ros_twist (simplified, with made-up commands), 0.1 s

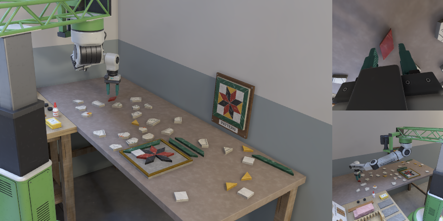R 884 290 48, 0 0 -100, 39 -92 0, 47. Base. Camera -899 -1068 897, 81 44 -40, 49 -87 5

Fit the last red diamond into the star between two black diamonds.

twist: {linear: {x: -0.008, y: 0.006, z: -0.059}, angular: {x: 0.00, y: 0.00, z: -0.04}}
gripper: {position: 0.047}
cmd_vel: {linear: {x: -0.002, y: -0.001}, angular: {z: -0.01}}
